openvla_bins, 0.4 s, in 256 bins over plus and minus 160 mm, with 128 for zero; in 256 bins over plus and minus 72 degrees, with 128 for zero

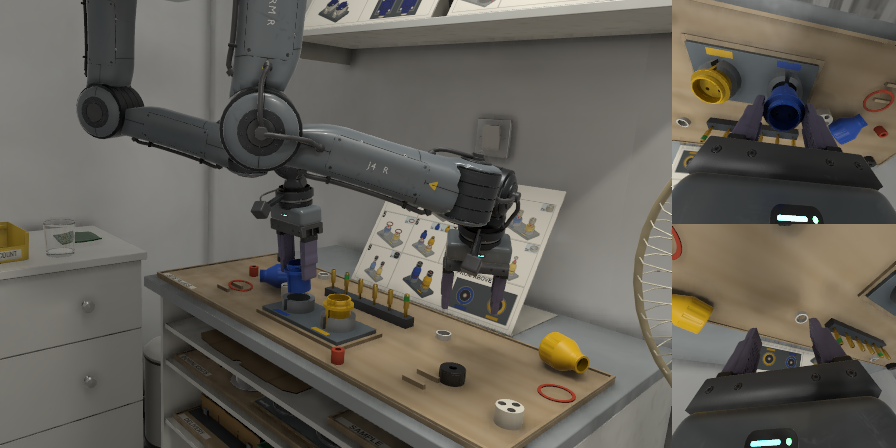R 220 126 933, 0 85 52, -99 -9 14, 68. L -70 83 1060, 3 96 26, -67 -18 72, 53. Base. Camera 398, 6 -98 -20

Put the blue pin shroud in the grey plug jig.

192 135 112 144 100 122 184 128 128 128 128 128 128 118 128 128 128
